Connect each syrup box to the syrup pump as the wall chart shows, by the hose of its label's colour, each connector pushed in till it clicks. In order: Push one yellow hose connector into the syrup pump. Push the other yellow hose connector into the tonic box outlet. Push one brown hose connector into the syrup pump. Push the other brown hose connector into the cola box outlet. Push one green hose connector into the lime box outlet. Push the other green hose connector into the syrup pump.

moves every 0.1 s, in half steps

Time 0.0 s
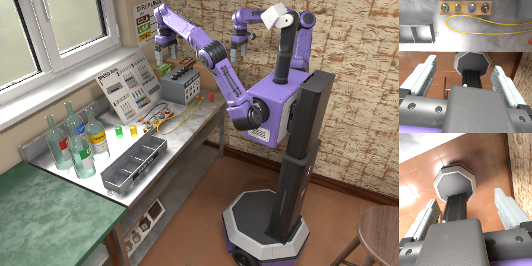C536 R549660645500600500560500580094e633613652 L458643596500600500560500580094e510611534

hold
R499500512502498501500e499508512
R496500531502496501500e497520527
R491500564502492504500e494542552
R485500598504486508500e490562570
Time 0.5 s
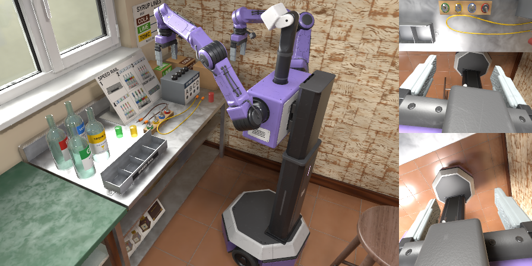C536 R549660651499600501558500582094e632616656 L458643595500600500560500580094e510611534

R482500625506484509500e490570570
R482500639508482510500e490562558
R481500644508482510500e488550543
R481498644507480512500e487542534
R480498643507480512500e480536530
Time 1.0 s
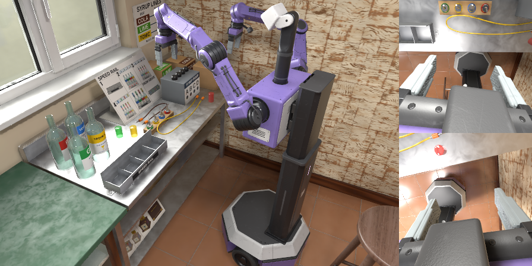C536 R544659678491600504547501589094e630627668 L458644596500600500560500580094e510611534

R480500643507480512500e476530525
R478500644507480512500e470524521
R478500644507482512500
R480498643507482512500
R478498641507480512500
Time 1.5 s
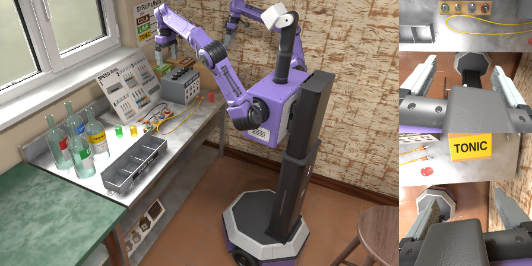C536 R540659708483598505534501594094e623632672 L458643596500600500560500580094e510611534

R480498638507480512500
R480498631507482512500
R482498610507486512500
R486498582506488509500
R490498551
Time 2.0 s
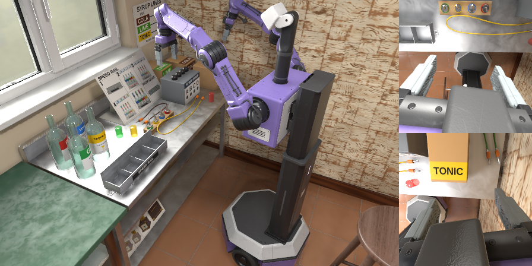C536 R537659731476597505523501597094e606636672 L458644596500600500560500580094e510611534

hold
R496496509
hold
hold
hold
R493510486499502502500
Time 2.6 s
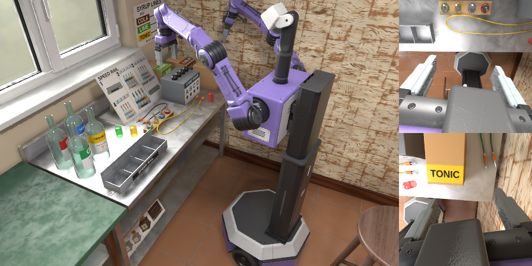C536 R536659733475597506522500597094e602637672 L458643596500600500560500580094e510611534

R486526467501506503495
R478550440501512503500e579510519
R470568415501516503494e583516519
R465582397501518503500
R462586391499518504497
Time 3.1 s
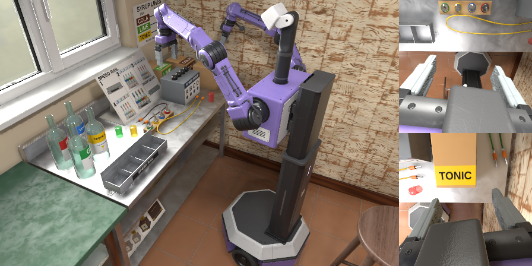C536 R532669721474596509530500595086e615639675 L458643596500600500560500580094e510611534

R462588388499518504500
R462588388499518504497
R461590390499520504500e512508503
R461590390499520504496e501506503
R462590391502520504500e487502501
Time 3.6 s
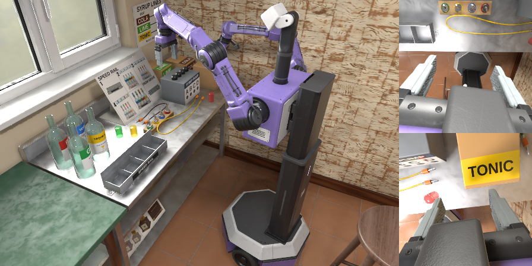C536 R524687699473595513543500590076e621640676 L458644596500600500560500580094e510611534

R462590391502518504497e477498499
R461592392502518504500e463496497
R463592394499520504500
R464590402499520504500
R469588412501518503500
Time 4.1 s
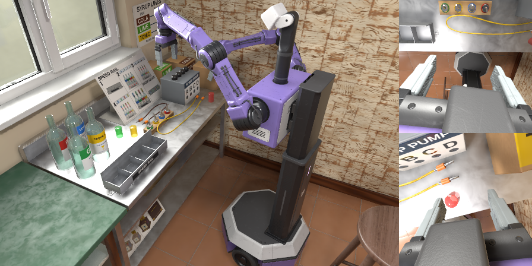C536 R516706677473594518556500583073e613639675 L458644596500600500560500580094e510611534

R478576435501514503500
R486558460501510503497e464506496
R494536479
hold
hold
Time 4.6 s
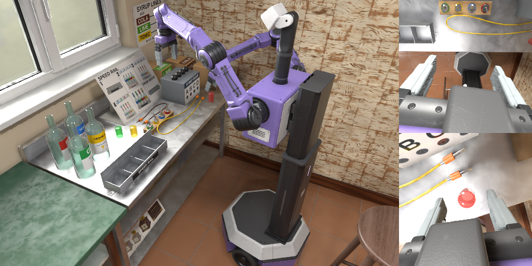C536 R513717668473594521561500579070e606639674 L458644596500600500560500580094e510611534

hold
hold
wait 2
R500512500
R498524499500500500495
R498542499
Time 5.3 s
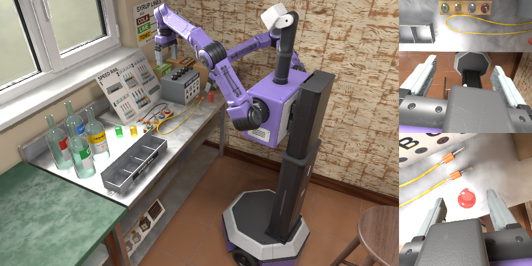C536 R513719668473594521561500579067e605640674 L458643596500600500560500580094e510611534

R498552499500500500493
R498554499e484522506
R498550499e486522507
R500538500
R500526500
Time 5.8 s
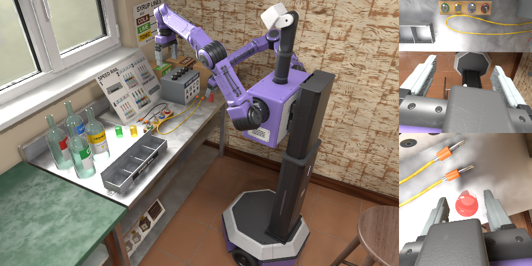C536 R513729668473594521561500579060e602643675 L458644596500600500560500580094e510611534

R500514500
R500506500500500500497
hold
R500500500500500500473
hold
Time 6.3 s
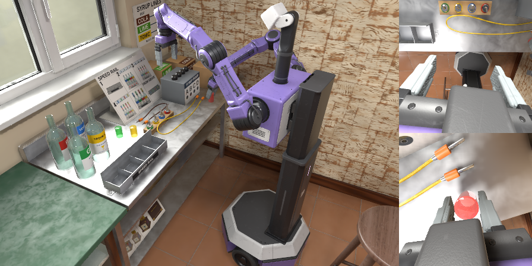C536 R513731668473594521561500579035e601644675 L458644596500600500560500580094e510611534

hold
hold
R500500500500500500493
R500500500500500500504
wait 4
R501478498
R501452498
R500412500500498500500e526470493
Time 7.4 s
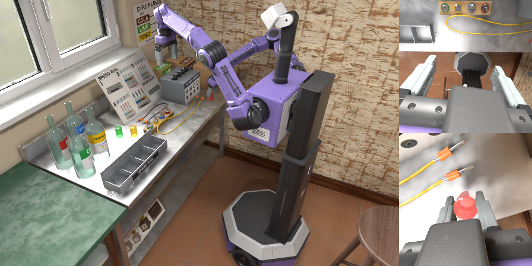C536 R513727668473594521561500579035e602643675 L458644596500600500560500580094e510611534

R500382500e531462489
R497362498500498500500e530456484
R492356494e519452479
R476356486500498500500e499452473
R457364478501496498500e476452465
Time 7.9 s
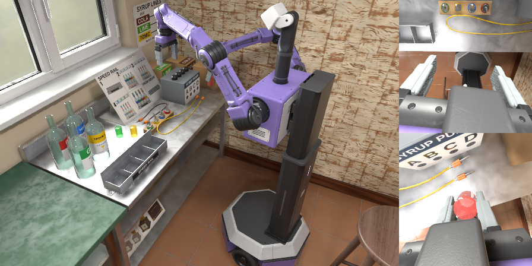C536 R510699667472594520560501580035e607634672 L458643596500600500560500580094e510611534

R433380467e445456456
R412400456500496500500e421464450
R392426445e399478442
R380450439e385492435
R372474436502496501500e376510430
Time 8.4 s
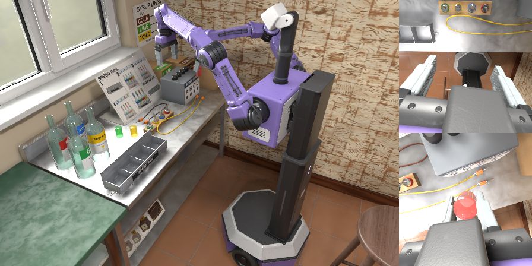C536 R491682658473594520559500581035e591628661 L458644596500600500560500580094e510611534

R367494436
R367516436501496503500
R372538436
R385564442501498503500
R401590451501496503500
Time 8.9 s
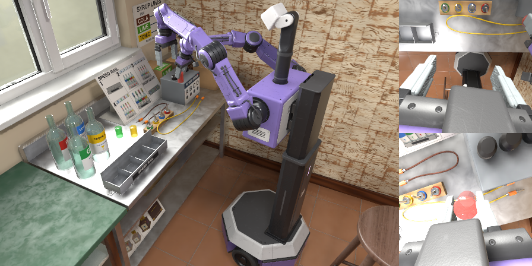C536 R465687645473594519557500582035e566636644 L458644596500600500560500580094e510611534

R423614463e431586449
R445630475e451584470
R467636488501498503500e469572489
R484634494e480560501
R494620498502498501500e489550505
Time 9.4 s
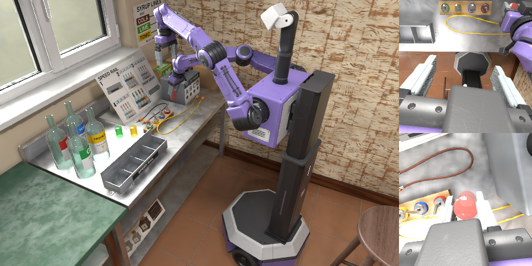C536 R456713640472594519555500583035e555652636 L458644596500600500560500580094e510611534

R498602499e494544506
R500580500502498501500
R502564501
R502548501
R502536501
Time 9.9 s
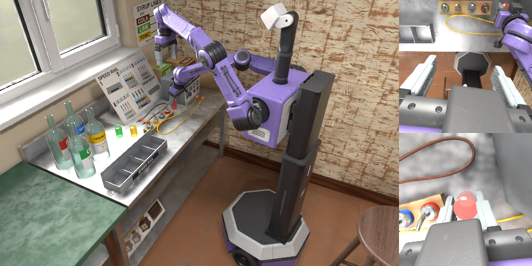C536 R456728640471594519555500584035e554659637 L458644596500600500560500580094e510611534

R500524500
R500516500
hold
hold
hold
hold
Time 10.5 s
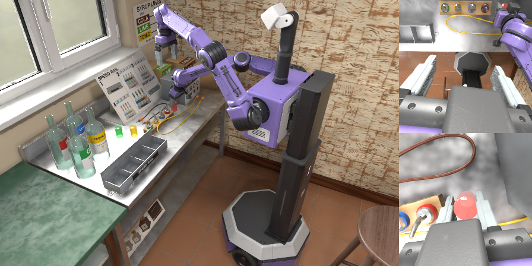C536 R456731640471594519555500584035e554661637 L458644596500600500560500580094e510611534

R500500500500500500525 L494516491500500500497
R500496500 L485536483500500500491
R500478500500504500500 L473566468
R500454500500510500500 L462592456500500500493
R501416503501520503500 L454610446
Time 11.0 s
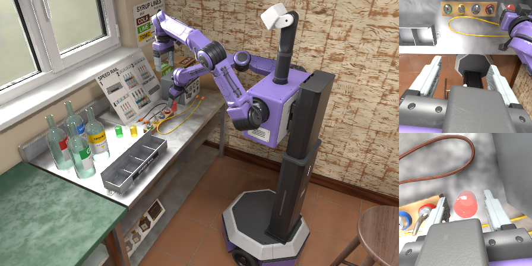C536 R456729640471594519555500583060e554659637 L455650593500600500560500580078e509610530

R501386503502528504500 L451618443500500500494
R502366504502534504500e506446477 L454614446
R507358504503536502500e504450469 L458604451
R515356510503538502500e507450471 L467582459
R528358519505540503497e510444478 L476560472
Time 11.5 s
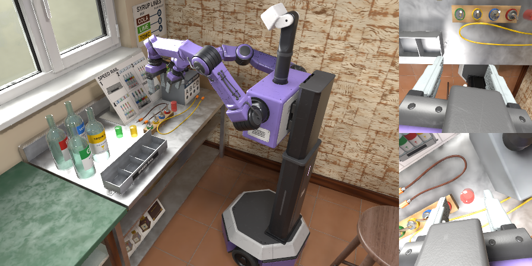C536 R457702641474593527573500568060e555648632 L445675581500600500560500580072e504612522

R548368532505544503500e526434498 L487534484
R569382544505548503494 L496514492500500500497
R591410558506548502500
R609438570506546502497
R622474576504544501500e588422563
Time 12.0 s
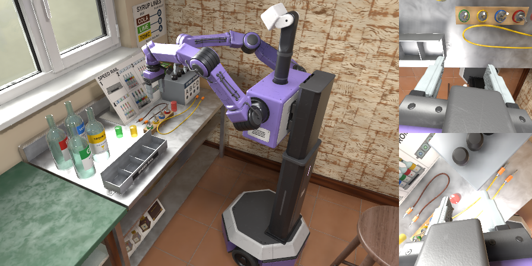C536 R470680650482591538591500542050e564632636 L443679579500600500560500580069e502613521

R625504579504544501497e590436563 L500500500
R620540573504546501500e577456554
R608572565506548499500e555474539
R587602550504548498500e527494525
R565624539504546498500e498512513
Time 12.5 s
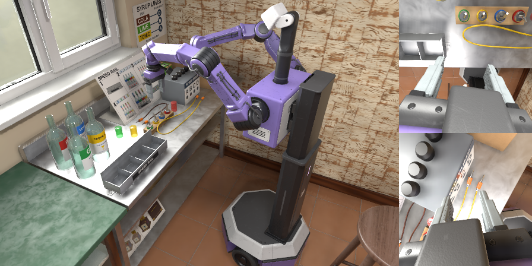C536 R493688665494589545599501511047e578623646 L443679579500600500560500580069e502613521

R544636524504544498500e473528501
R527642513506540499500e456542494
R516638506506536499500e446552491
R509628501506532499500e445558489
R504604501503526499500
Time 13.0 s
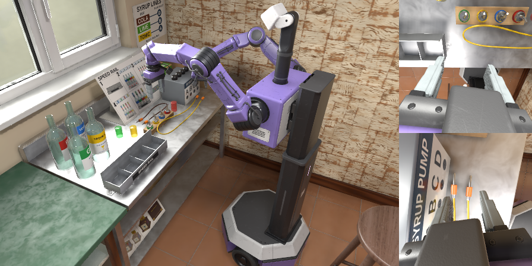C536 R499715668509588548598500482047e570631645 L443679579500600500560500580069e502613521

R503576499503518499500
R503542499502510501500
hold
hold
R500502500
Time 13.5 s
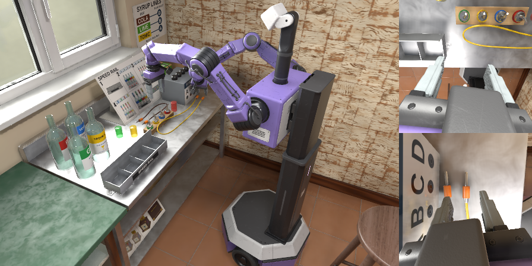C536 R500725668513587548597500474047e566636644 L443679579500600500560500580069e502613521

hold
hold
R501510506498498499493
R503522509497498501487
R504538515497496501500
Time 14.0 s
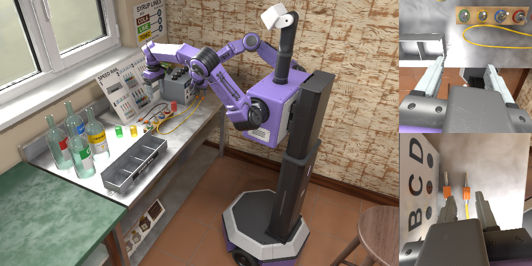C536 R500727669512587547597500475034e566637645 L443679579500600500560500580069e502613521

R505550518497496501500
R503552514e494528516
R503546509500496500500
R502534504
R502522501
